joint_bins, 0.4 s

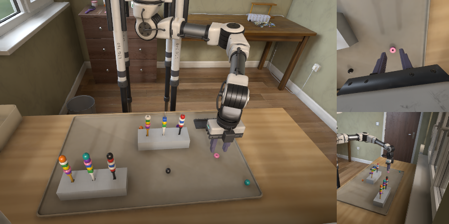R joints -69 92 98 92 -92 -81 -22, 743 222 829, 0 0 -100, 0 100 0, 35. Torso joints 614. Base. Camera 1180 -34 1366, -76 12 -63, 11 99 5

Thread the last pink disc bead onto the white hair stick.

130 120 133 125 136 133 128 82 128 128 128 128
